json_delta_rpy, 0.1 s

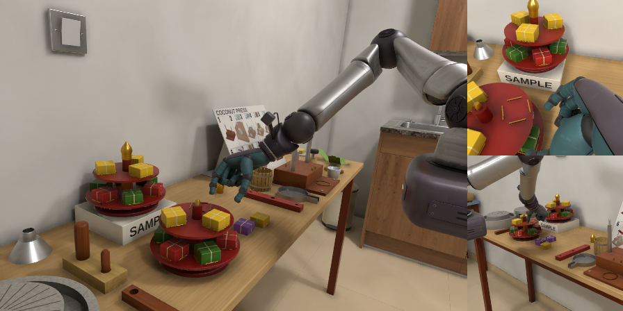R 520 121 120, 1 58 -81, 100 -6 -2, 40, tips 15 9 124, 15 84 126, 6 44 74, -10 40 66, -21 39 60. Base. Camera 136 725 395, 50 -83 -25, -84 -53 7

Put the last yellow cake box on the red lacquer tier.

{"arm": {"position": {"x": -4.0, "y": -19.6, "z": -9.6}, "rotation": {"roll": 0.4, "pitch": -0.3, "yaw": 1.1}}}
